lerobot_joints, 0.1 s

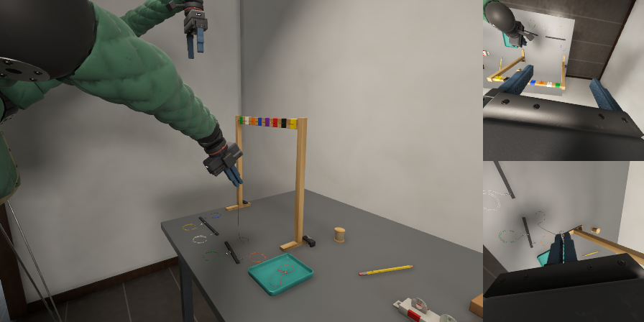R joints 105 54 -116 114 -117 58 -25, 814 -269 219, 51 4 -86, 86 8 51, 5. L joints 127 20 -100 82 -57 98 -118, 766 -31 650, 0 0 -100, 0 100 0, 110. Torso joints 702. Camera 490 -966 451, 43 88 -21, 90 -44 -1
{"right_j1.pos": 104.6, "right_j2.pos": 54.0, "right_j3.pos": -115.7, "right_j4.pos": 113.9, "right_j5.pos": -117.3, "right_j6.pos": 57.7, "right_j7.pos": -25.2, "right_grip.pos": 4, "left_j1.pos": 126.6, "left_j2.pos": 19.9, "left_j3.pos": -99.6, "left_j4.pos": 82.4, "left_j5.pos": -56.9, "left_j6.pos": 97.7, "left_j7.pos": -118.0, "left_grip.pos": 100, "t1.pos": 701.6}

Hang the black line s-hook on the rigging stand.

{"right_j1.pos": 104.7, "right_j2.pos": 55.8, "right_j3.pos": -113.2, "right_j4.pos": 115.7, "right_j5.pos": -122.8, "right_j6.pos": 57.6, "right_j7.pos": -7.9, "right_grip.pos": 5, "left_j1.pos": 126.6, "left_j2.pos": 19.9, "left_j3.pos": -99.6, "left_j4.pos": 82.3, "left_j5.pos": -56.9, "left_j6.pos": 97.8, "left_j7.pos": -118.0, "left_grip.pos": 100, "t1.pos": 700.3}
